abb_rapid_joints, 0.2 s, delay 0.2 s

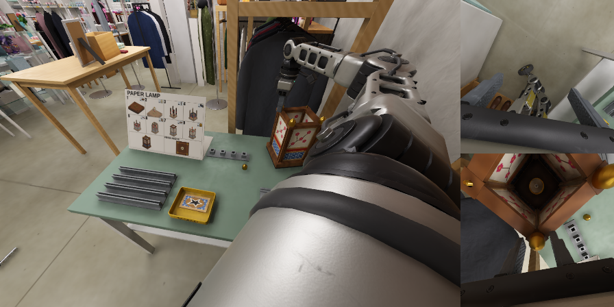R joints 27 90 -25 63 89 -91 140, 318 -670 250, 0 0 -100, -22 97 -1, 41. L joints 110 105 -86 132 103 -111 81, 240 400 331, 0 0 -100, 79 -62 0, 110. Torso joints 458. Base. Head -50 45. Camera 92 -62 573, 46 -54 -71, -77 -64 0
T_ROB_R: MoveAbsJ [26.7,89.9,-24.9,62.8,88.9,-91.4,139.9], vmax, fine, tool0;
T_ROB_R: g_MoveTo 41.1;
T_ROB_L: MoveAbsJ [110.0,104.6,-85.8,132.0,102.6,-110.7,81.3], vmax, fine, tool0;
T_ROB_L: g_MoveTo 110.0;
Set_torso [457.8];
Set_base [0.0,0.0,0.0];
Set_head [-49.9,44.9];

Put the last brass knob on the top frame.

T_ROB_R: MoveAbsJ [30.4,89.4,-21.3,63.5,85.3,-97.7,138.6], vmax, fine, tool0;
Set_head [-49.8,44.9];
